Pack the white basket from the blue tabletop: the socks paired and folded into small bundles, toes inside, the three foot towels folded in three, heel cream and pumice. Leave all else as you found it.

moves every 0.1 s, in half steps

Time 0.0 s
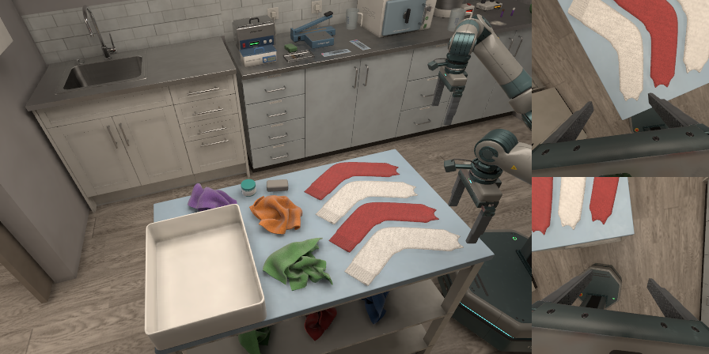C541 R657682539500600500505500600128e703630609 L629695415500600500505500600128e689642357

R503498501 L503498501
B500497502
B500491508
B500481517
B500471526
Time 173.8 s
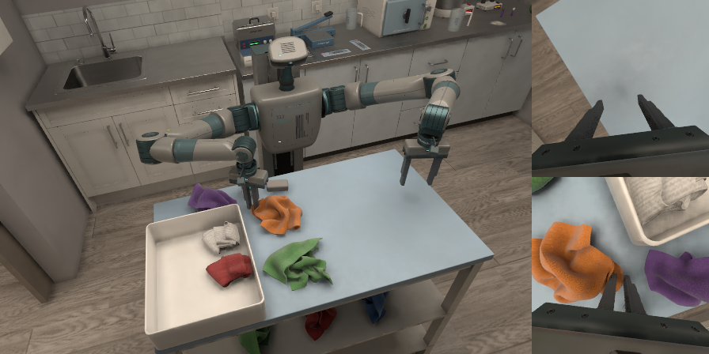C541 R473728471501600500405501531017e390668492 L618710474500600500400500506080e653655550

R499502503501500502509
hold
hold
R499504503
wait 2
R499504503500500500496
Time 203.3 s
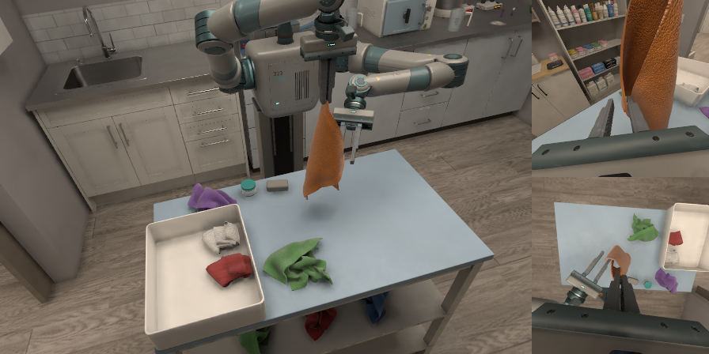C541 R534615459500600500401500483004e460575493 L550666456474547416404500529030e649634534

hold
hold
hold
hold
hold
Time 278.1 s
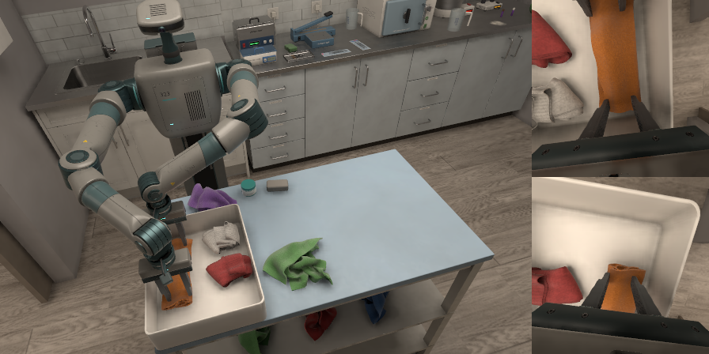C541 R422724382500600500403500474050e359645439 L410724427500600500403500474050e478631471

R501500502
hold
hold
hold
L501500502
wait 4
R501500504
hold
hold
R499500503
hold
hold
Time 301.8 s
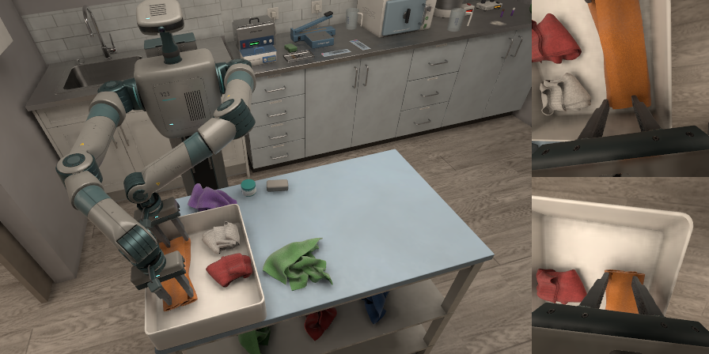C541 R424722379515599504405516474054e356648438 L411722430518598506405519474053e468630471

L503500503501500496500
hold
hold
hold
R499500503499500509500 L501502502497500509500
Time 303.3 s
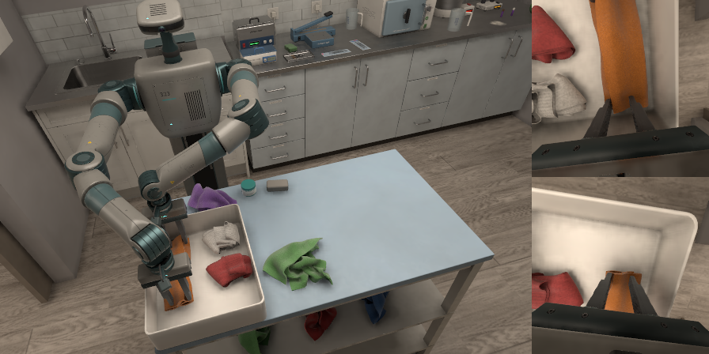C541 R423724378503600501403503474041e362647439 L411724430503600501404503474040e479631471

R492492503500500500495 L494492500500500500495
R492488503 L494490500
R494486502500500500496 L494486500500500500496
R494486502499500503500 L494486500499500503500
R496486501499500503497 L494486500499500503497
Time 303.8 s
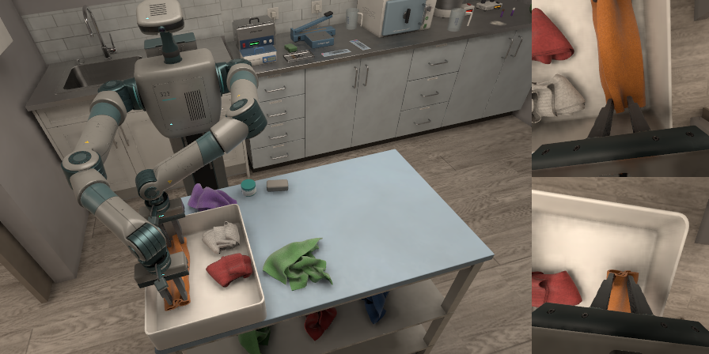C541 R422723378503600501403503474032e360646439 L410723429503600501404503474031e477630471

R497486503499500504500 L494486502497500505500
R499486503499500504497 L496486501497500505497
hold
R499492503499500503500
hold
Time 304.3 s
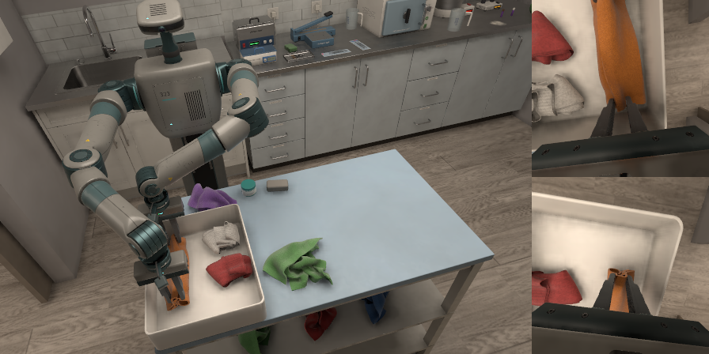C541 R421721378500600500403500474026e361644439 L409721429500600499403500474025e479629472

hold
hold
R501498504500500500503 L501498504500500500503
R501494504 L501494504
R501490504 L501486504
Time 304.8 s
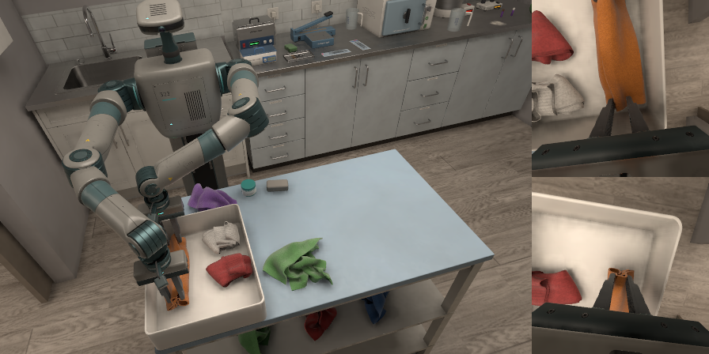C541 R421721378500600500403500474026e361644439 L409721429500600500403500474028e479629472

R499486504498498501497 L501480502501500502496
R499484504 L501480502
L501484502
R501492502500500500500
hold
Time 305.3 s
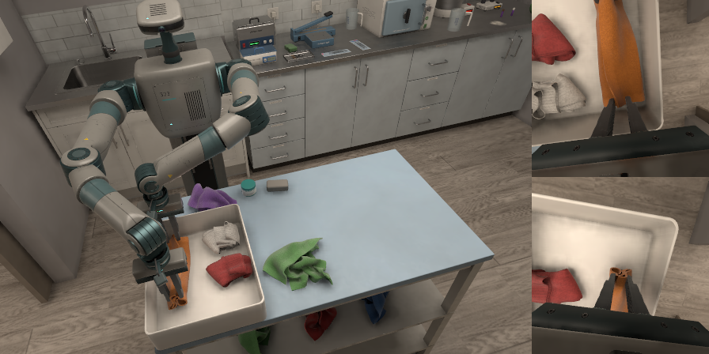C541 R421719378500600500404500473024e361643439 L409718429500600500403500474024e479628472

hold
R499496504500500500493 L499498503500500500492
hold
L499496503
hold
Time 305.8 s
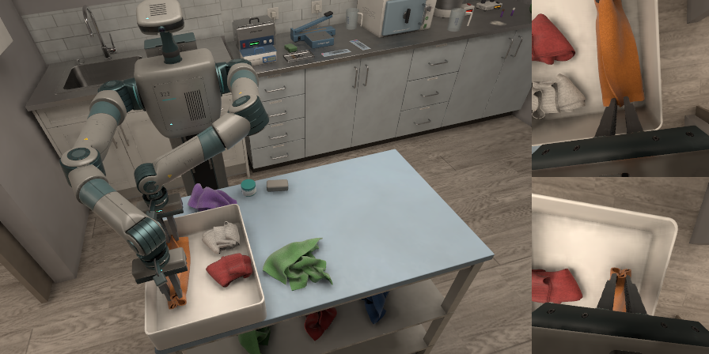C541 R421718378500600500404500474019e361643439 L408718429500600500403500474016e479628472

R501498502500500500491 L501496502500500500493
hold
R499496504 L501498502500500500497
R499496504
R499496504498500501494 L501498504500500500506
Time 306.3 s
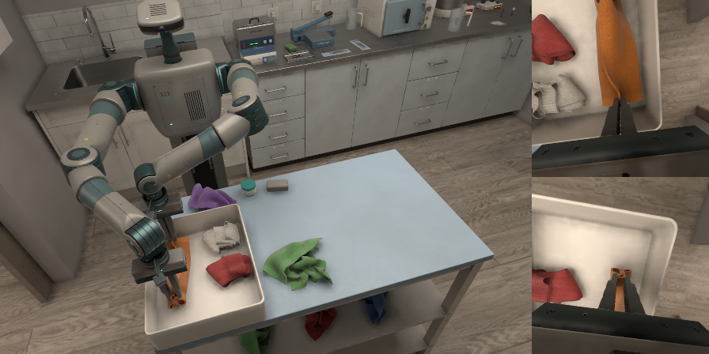C541 R421718378500600500404500474015e361643439 L408717429500600500403500474004e479628472

R501498502498500501504
hold
L501498502500500500497
R499498504
L501498502500500500505
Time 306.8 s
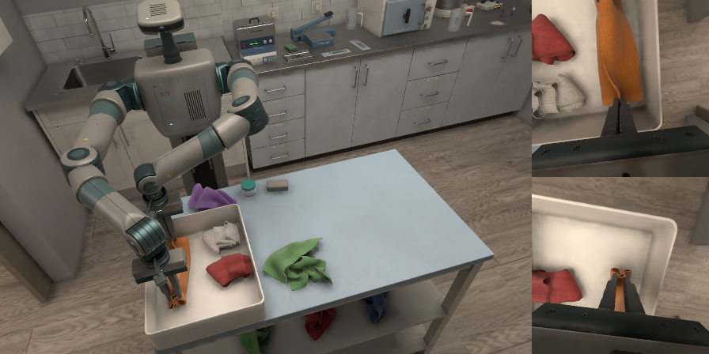C541 R421718378500600500404500473015e360643439 L408717429500600501403500474004e479628472

R499496504
hold
R501496504501500502490 L501498502500500500495
hold
R501498504500500500493
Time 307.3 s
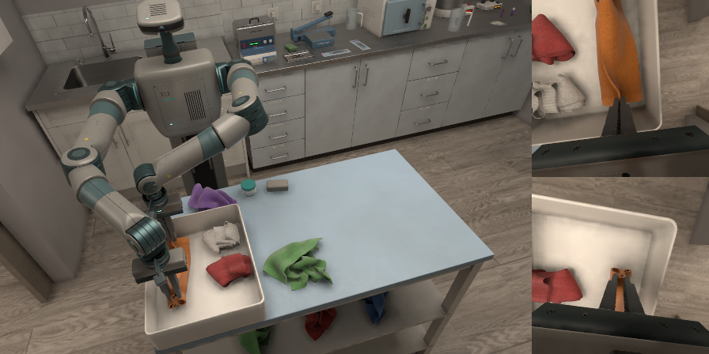C541 R421718378500600500404500473014e361643439 L408717429500600501403500474003e479628472

R499498503500500500493
R499498503500500500493
hold
hold
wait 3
R501482504 L501482504e499488503
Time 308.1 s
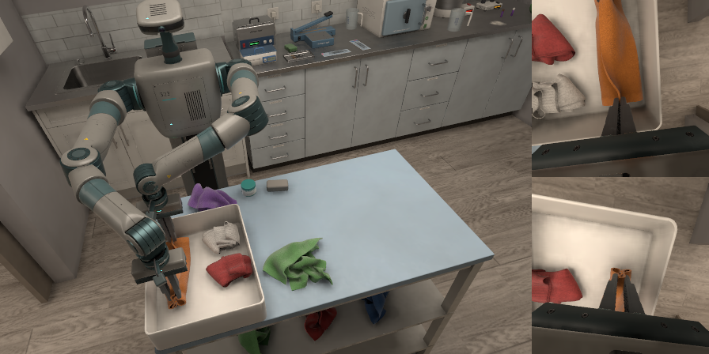C541 R421718378500600500404500473014e361643439 L408717429500600501403500474003e479628472

R501466504 L501468504498500501500
R501450504 L501454504
R502446506 L501450504
R502446506 L501450504
R504448505 L501450504
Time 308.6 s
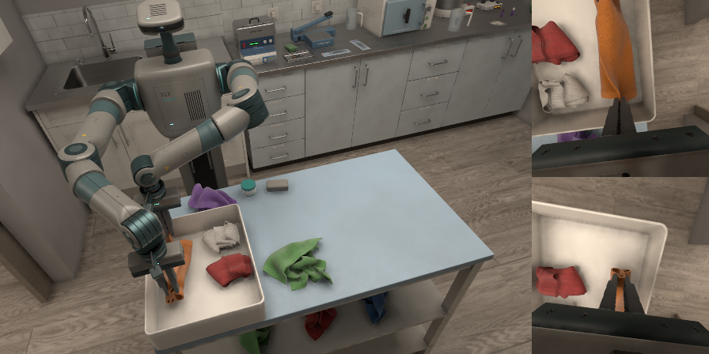C541 R421710378500600500404500474014e361639439 L408710429500600500403500474003e479623473

R504450505 L501452504
R503452503 L501454502
R501462504 L501466502
L501480504
hold
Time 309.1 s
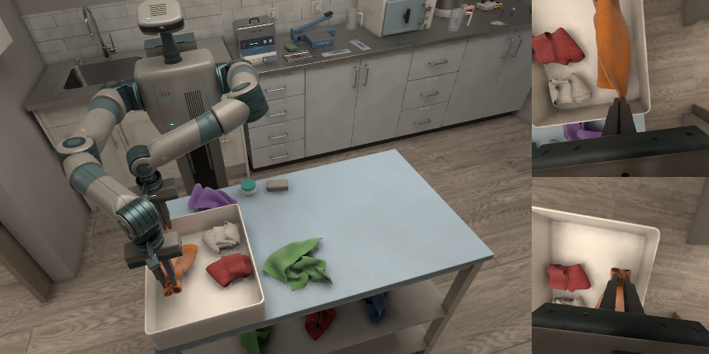C541 R422702378500600500404500473014e361634439 L408702429500600500403500474003e480619474

hold
hold
L501498502
R499500504498502501510
R499502504
R499506503498500501506 L501500502
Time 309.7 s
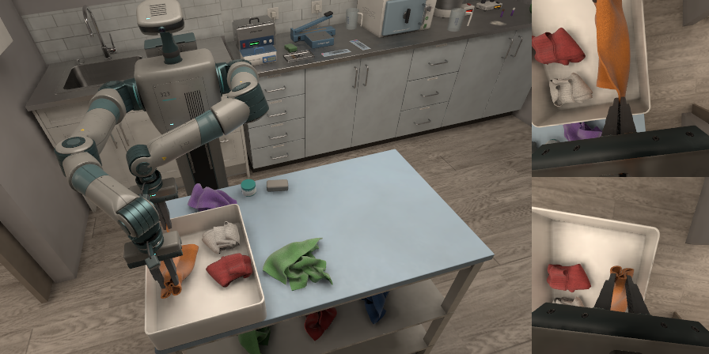C541 R421702378500600500403500474024e361634439 L408702429500600500403500474003e480619474

hold
R501504502500500500515
hold
R499496504500502500500 L501492502
R493484504500504500500 L502480499500502500500
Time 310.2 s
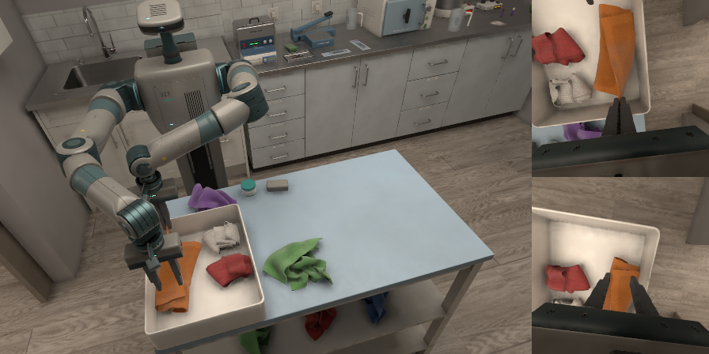C541 R421703378500600500403500474045e361635439 L408702429500600500403500474003e480619474

R485468501500506500500 L504458494500504500500e495480504
R477450499500510500500 L506434492499506498500
R467434496500514500500 L508408487497508499500
R459420497500518500500 L508390487498510501500
R452412495500520500500 L512376485500514500500
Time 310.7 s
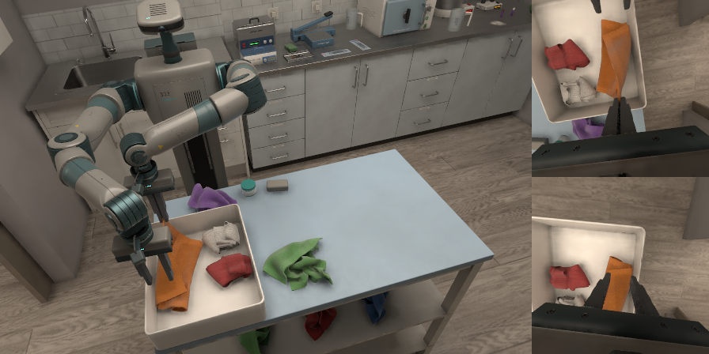C541 R416694377500600500402500482045e357629439 L409689427500600499402500478003e479612476

R450406496500522500500 L512368485500516500500e484448516
R448410494500524500500 L513366487500516500500e478446518
R446416495500524500500 L510370492500516500500e477448518
R442426498501526502500 L509378497500518500500e476454516
R441436501501526502500 L509386501499520498500e476458516
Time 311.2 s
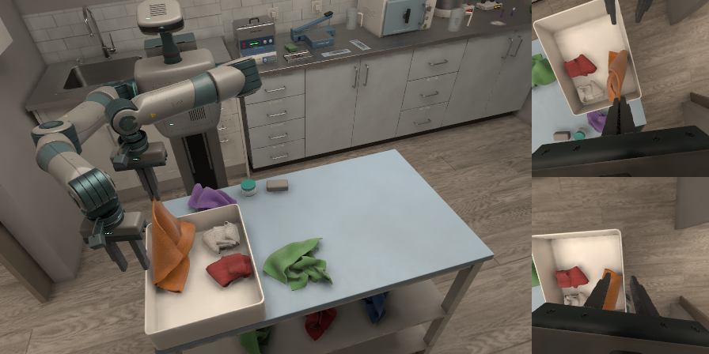C541 R405676375500600500400500498045e351620441 L411662424500600500401500489003e476601480

R434444505504530501497 L508392504500522500500e475462515
R427448509506532500500 L508394506500526500500e473464515
R419450516510534499500 L508396506500528500500
R417452522512536498500 L508396506499530498500
R417456530514538497500 L509398508499532498500
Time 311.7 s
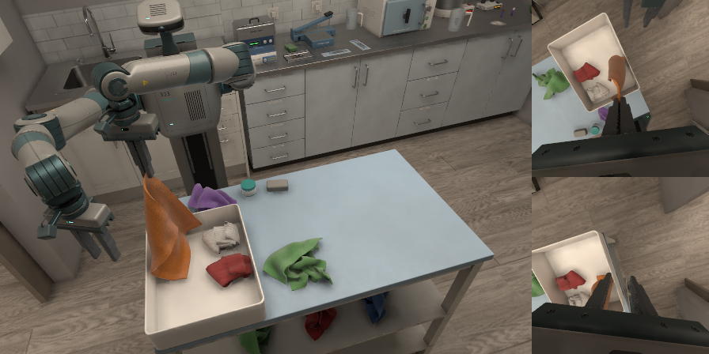C541 R390665377501600504402500521042e341615442 L413641424500600500400500507003e471592483

R421456535513540496500 L511400507499534498500
R432458542515540495497 L513406506500534500500
R444462548515540493500e441486511 L515410508500534500500
R459464554515538493500 L516414511500534500500
R472466560515538493500 L520418515500536500500
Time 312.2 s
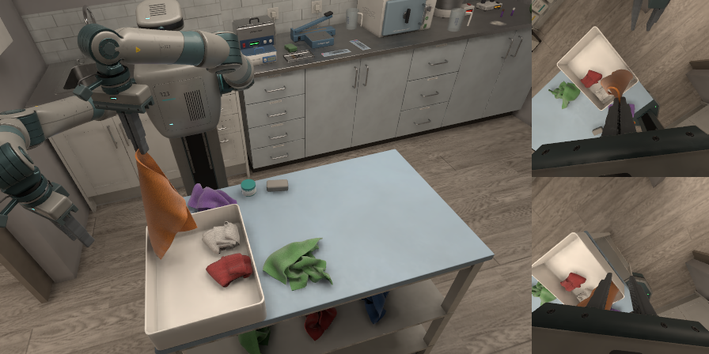C541 R376658385508599513412501547039e326612445 L415621425500600500405500531003e464586487

R481468570514538491500 L525420523498536501500e477462525
R484468577514540491500 L532420532498536501500e489454531
R484468585513540489497 L537422542499536498500e501454535
R484470592515540487500 L542422549499538498500e513454538
R483472594514538485500 L546430556500538500500e528452539
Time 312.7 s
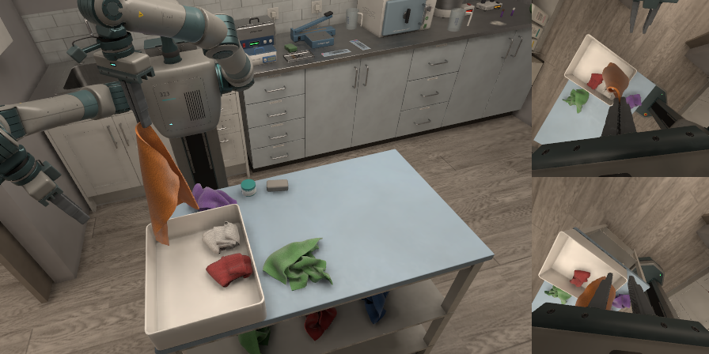C541 R372652400519597518429501570036e308611451 L421605430500600500416500554003e464576494

R483476594514536485500 L549438559500538500500e540452544
R485476594514534485500 L551448563500538500500e554458543
R489480592513532483500 L553460565500536500500e563468538
R492480591513530481497 L553472565500536500500e570474538
R497484587513526481500 L553482565502534499500e569476542
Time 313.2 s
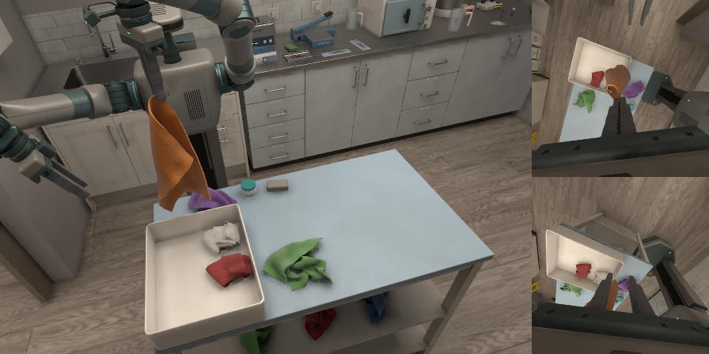C541 R369647418534592520448501586033e289614461 L431595442500600499433501574003e476567503

R508484586512524479500 L554488566502534499500e573480543
R518486587512522479500 L555492570502532499500e579486541
R530486589509520478500 L558496573500532500500e587494539
R541488592509520478500 L561496577501532502500e587498540
R550488593509518478497 L563496580501532502500
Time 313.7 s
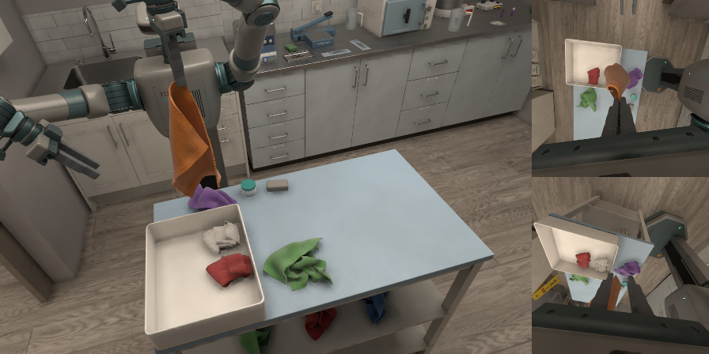C541 R373645436550584519463501593033e275618470 L442594456501600499452501588003e494564513

R559490594511516475500 L564494584502530499500e580494556
R565490594510514473500 L567496587502530499500e577492565
R570492595508512474500 L568496591502528499500e578496569
R560494579508510478500 L558498578500524500500
R540496552 L538498551
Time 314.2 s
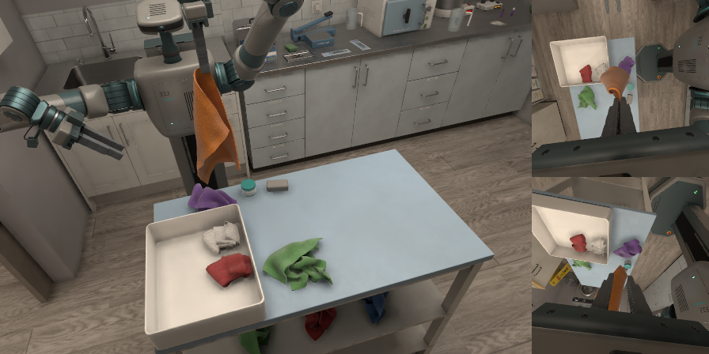C541 R385643454565574518473501596030e269622476 L455593473500600499471501596003e511563526

R520498523
R506500504501500496500
hold
R501498502
R502496506500500500500
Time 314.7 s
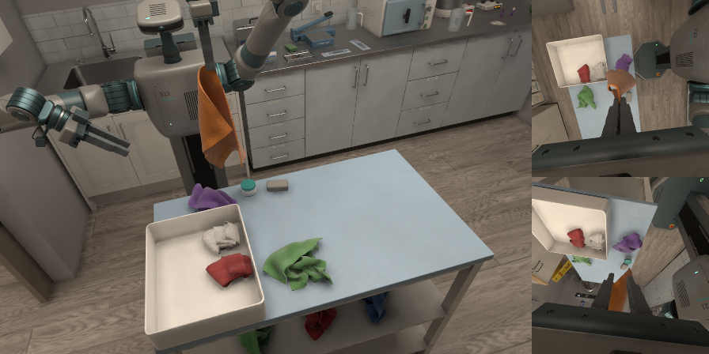C541 R388644456568571518474500597030e268623477 L457593475500600500474500596003e513563528

hold
hold
hold
hold
hold
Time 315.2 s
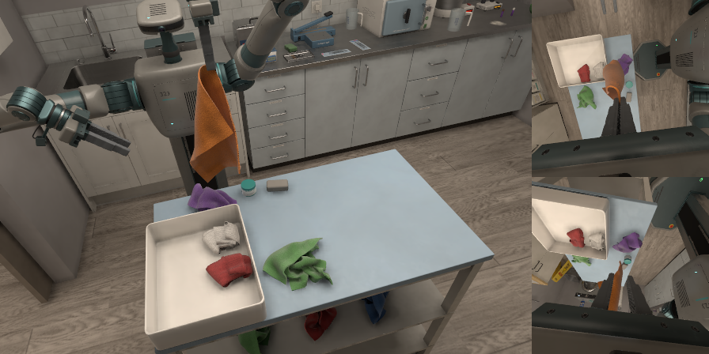C541 R388643457568571518474500597030e268623477 L457593475500600499474501596003e513563528

R503500501
hold
hold
hold
hold
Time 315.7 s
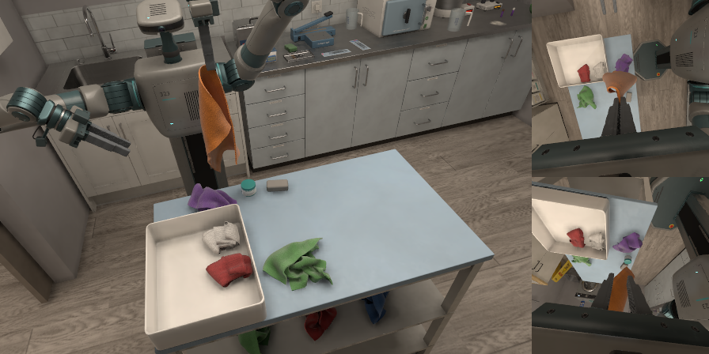C541 R388644456568571518474500597030e268623477 L457593475500600499474501596003e513563528

hold
hold
hold
hold
hold
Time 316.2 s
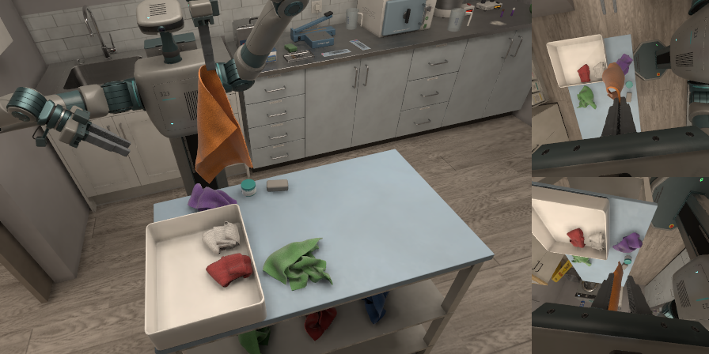C541 R388644456568571518474500597030e268623477 L457593475500600499474501596003e513563528

hold
hold
hold
hold
hold
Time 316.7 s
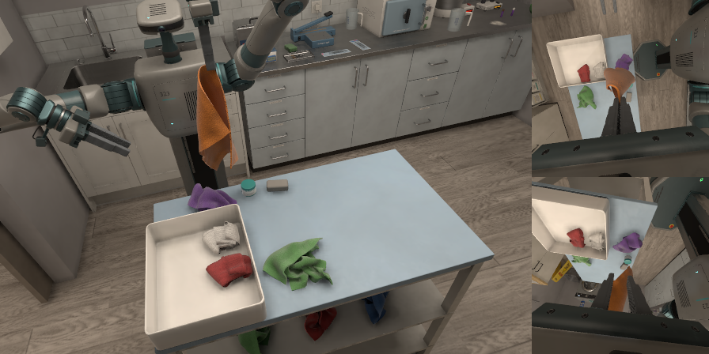C541 R388644456568571518474500597030e268623477 L457593475500600499474501596003e513563528

hold
B500504500
B500511500
B500521500
B500530500
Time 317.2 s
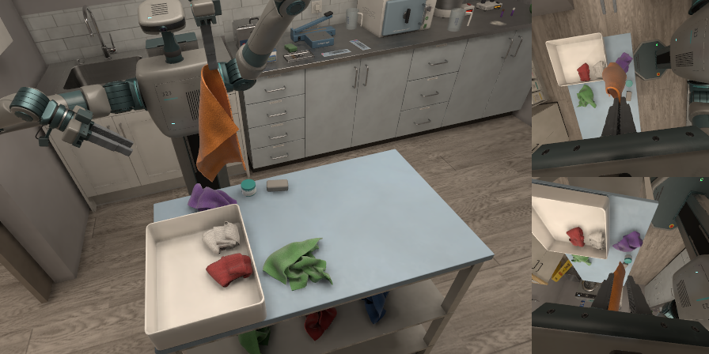C541 R391644457568571518474500597030e272623477 L460593476501600500474501596003e517563529

B500539500
B500547500
B500554500
B500560501
B500565501
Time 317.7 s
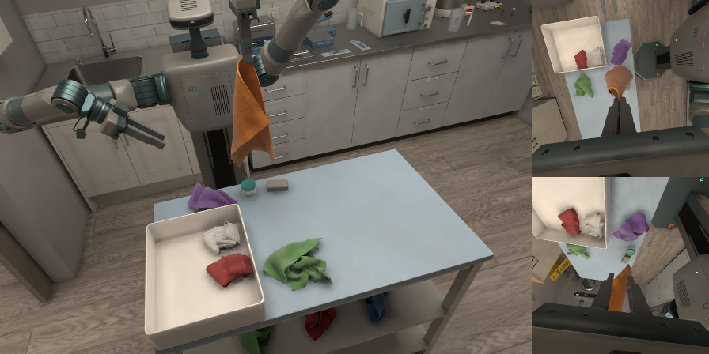C541 R416644464568571518474500597030e297623484 L485593483500600499474501596003e542563536

B500569501
B500571500
B500572500
B500572500
B501570501
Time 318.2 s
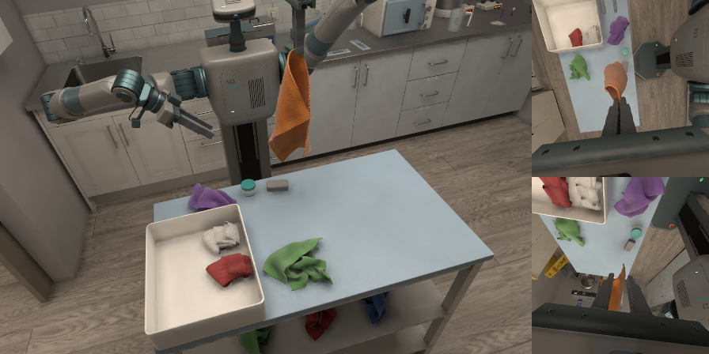C541 R452644474568571518474500597030e333623494 L522593493500600499473501596003e577563545

B501567501
B500563501
B500558500
B500552500
B500545500
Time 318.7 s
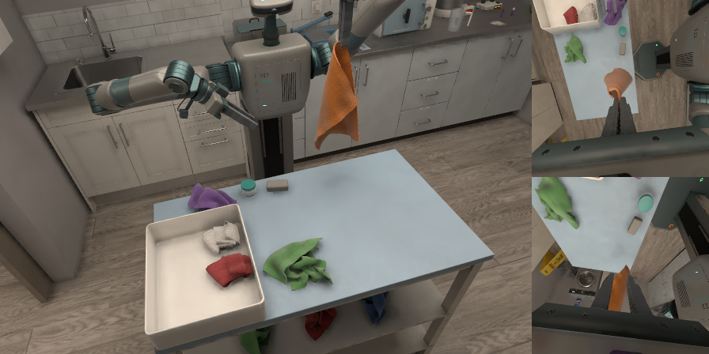C541 R484643482568571518474500597030e364623502 L553593501500600499473501596003e608563554

B500536501
R496498501 B500527501
B500518500
B500509499
hold
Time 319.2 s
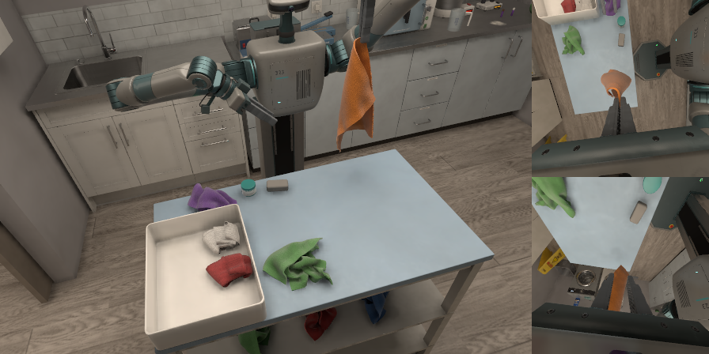C541 R497643486568571518474500597030e376623505 L566593505500600499473501596003e621563557

hold
hold
hold
hold
hold
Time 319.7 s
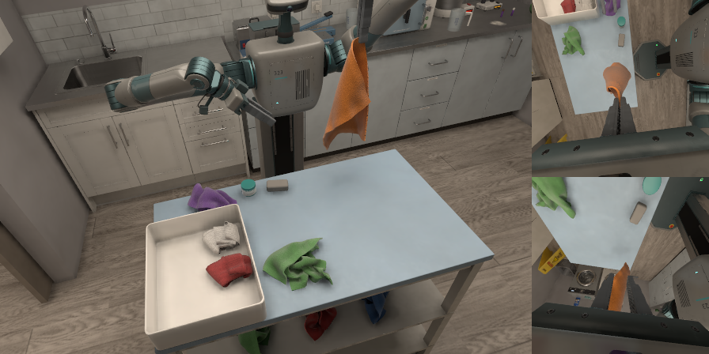C541 R496643486568571518474500597030e376623505 L565593504500600499473501596003e621563557

hold
hold
hold
hold
hold
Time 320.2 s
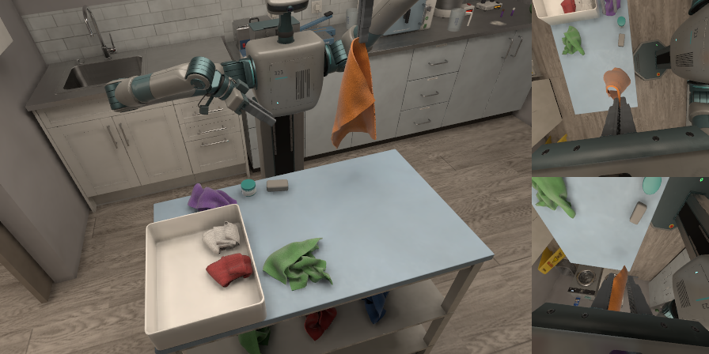C541 R496644486568571518474500597030e376623505 L565593504500600499473501596003e621563557

hold
hold
hold
hold
hold
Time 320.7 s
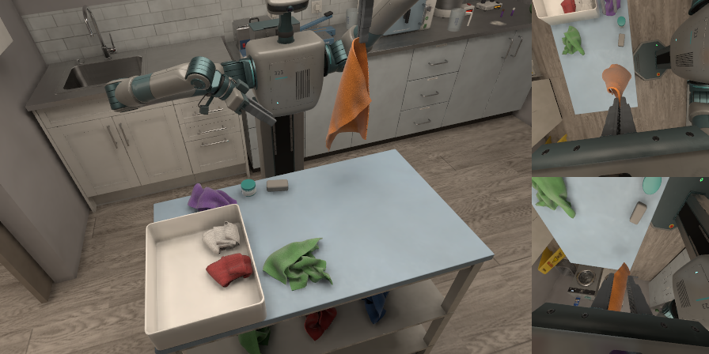C541 R496644486568571518474500597030e376623505 L565593505500600499473501596003e621563557

hold
hold
hold
hold
hold
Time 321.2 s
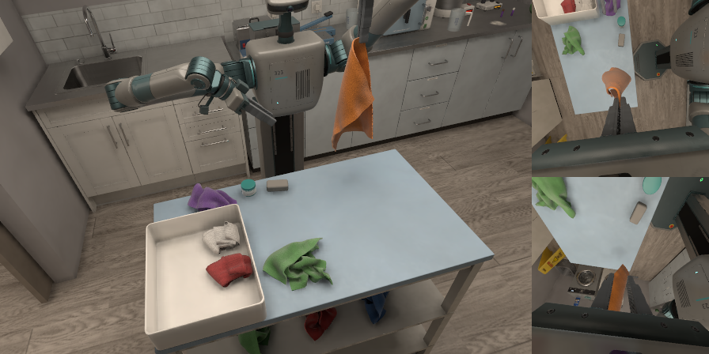C541 R496644486568571518474500597030e376623505 L565593505500600499473501596003e621563557

hold
hold
hold
hold
hold
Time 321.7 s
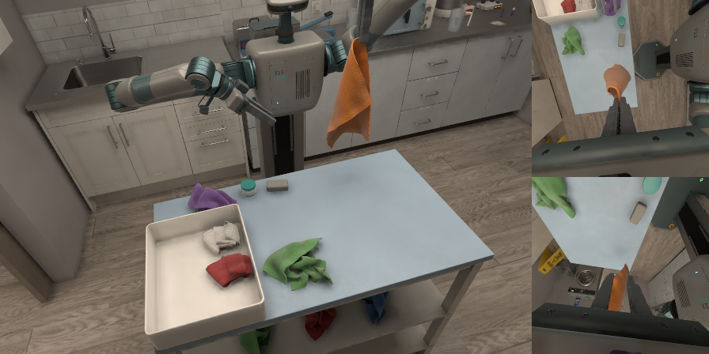C541 R496644486568571518474500597030e376623505 L565593505500600499473501596003e621563557

hold
hold
hold
hold
hold
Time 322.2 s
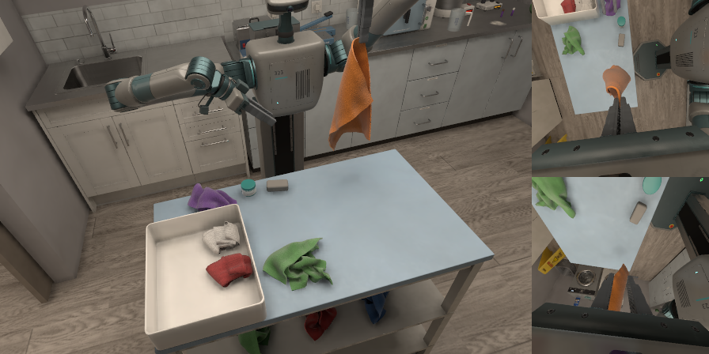C541 R496644486568571518474500597030e376623505 L565593505500600499473501596003e621563557

hold
hold
hold
hold
hold
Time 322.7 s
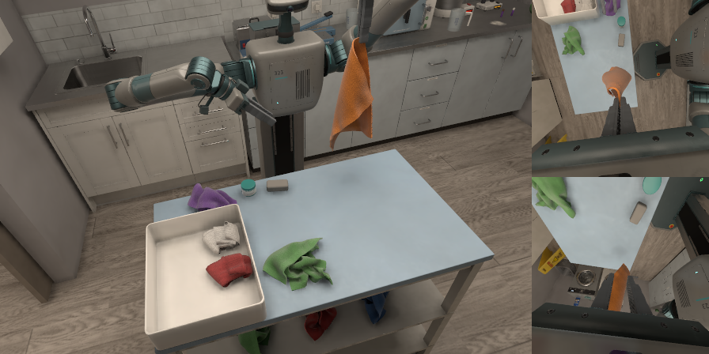C541 R496644486568571518474500597030e376623505 L565593505500600499473501596003e621563557

hold
hold
hold
hold
hold
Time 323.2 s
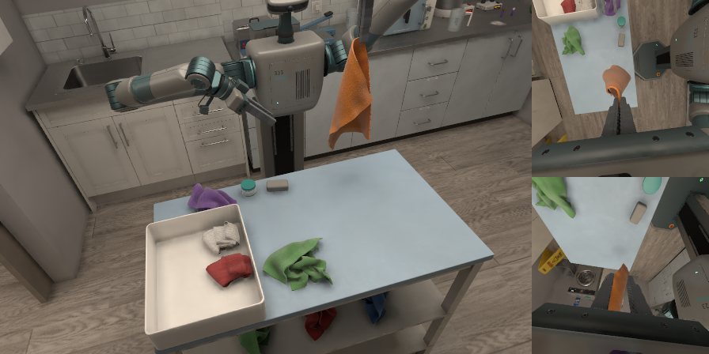C541 R496644486568571518474500597030e376623505 L565593505500600499473501596003e621563557

hold
hold
hold
hold
hold
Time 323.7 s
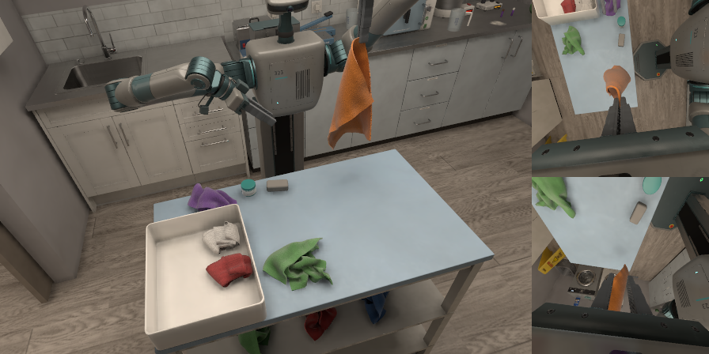C541 R496644486568571518474500597030e376623505 L565593505500600499473501596003e621563557

hold
hold
hold
hold
hold
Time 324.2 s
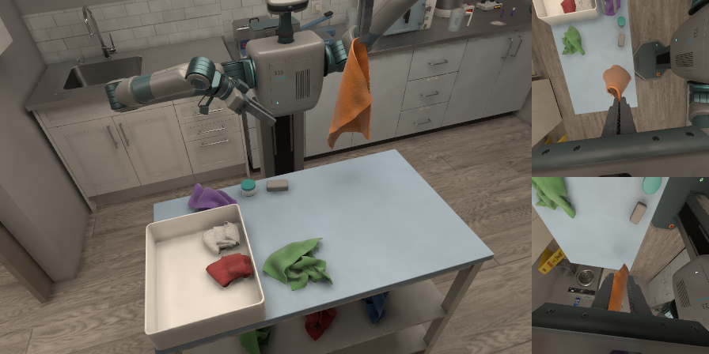C541 R496644486568571518474500597030e376623505 L565593505500600499473501596003e621563557

hold
hold
hold
hold
hold
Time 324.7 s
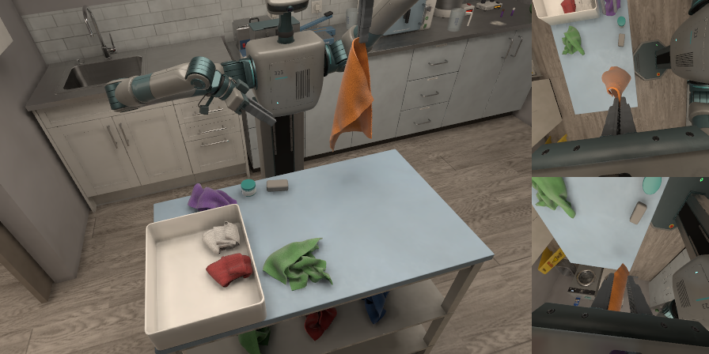C541 R496644486568571518474500597030e376623505 L565593505500600499473501596003e621563557

hold
hold
hold
hold
hold
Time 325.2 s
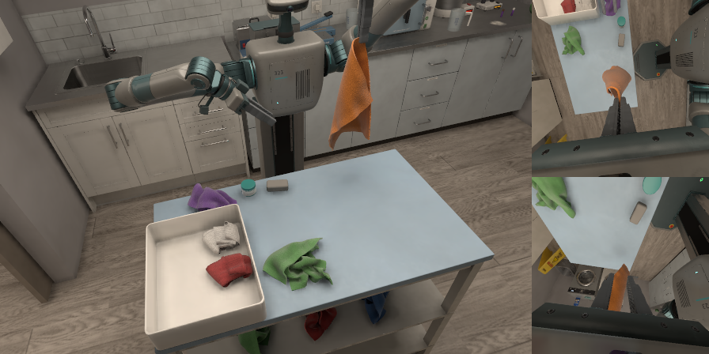C541 R496644486568571518474500597030e376623505 L565593505500600499473501596003e621563557

hold
hold
hold
hold
hold
